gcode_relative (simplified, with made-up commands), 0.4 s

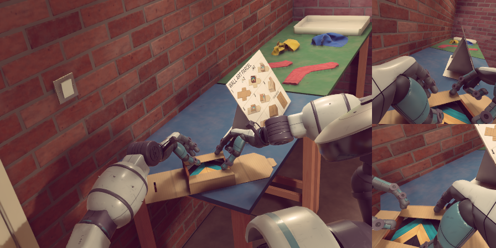R 824 110 63, 4 71 -70, 100 -5 1, 52, tips 25 8 154, 24 106 156, 9 54 85. L 832 208 95, 5 -67 -74, -98 12 -18, 37, tips 22 -29 153, 30 -87 155, 6 -86 155. Base. Camera -302 390 847, 87 -13 -47, -22 -97 -13

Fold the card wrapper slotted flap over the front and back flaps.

T1 G91 G1 X3.0 Y-0.6 Z-0.1 A0.0 B0.0 C0.0 S61.9
T1 M100 (thumb) -0.3 -9.2 -1.0
T1 M100 (index) 0.0 10.0 -0.9
T1 M100 (middle) 0.1 -0.3 8.4
T2 G91 G1 X4.6 Y61.6 Z-10.8 A0.3 B2.5 C-1.2 S13.1
T2 M100 (thumb) 0.1 -13.1 0.0
T2 M100 (index) 0.2 9.3 0.1
T2 M100 (middle) 0.0 8.7 0.1
